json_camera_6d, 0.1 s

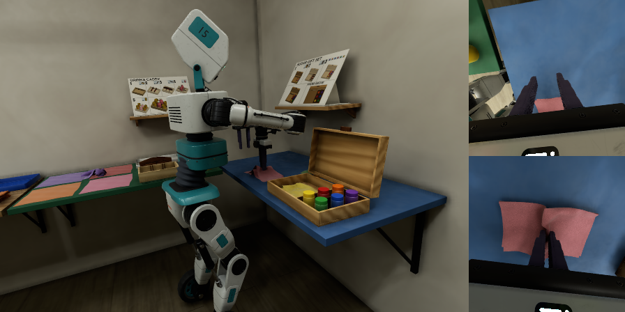R 163 66 1352, 8 97 23, 38 19 -91, 8. L 65 -60 1540, 8 97 23, 92 -16 35, 43. Base. Camera 1234, -8 -97 -23
{"right": {"position": [0.163, 0.066, 1.352], "rotation": [0.921, -0.157, 0.356, 0.382, 0.187, -0.905], "gripper": 0.008}, "left": {"position": [0.065, -0.060, 1.540], "rotation": [-0.377, -0.188, 0.907, 0.923, -0.161, 0.351], "gripper": 0.043}, "base": [0.000, 0.000, 0.000]}

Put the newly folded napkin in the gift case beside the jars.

{"right": {"position": [0.161, 0.048, 1.347], "rotation": [0.921, -0.156, 0.357, 0.382, 0.187, -0.905], "gripper": 0.004}, "left": {"position": [0.065, -0.060, 1.540], "rotation": [-0.377, -0.188, 0.907, 0.923, -0.161, 0.351], "gripper": 0.043}, "base": [0.000, 0.000, 0.000]}
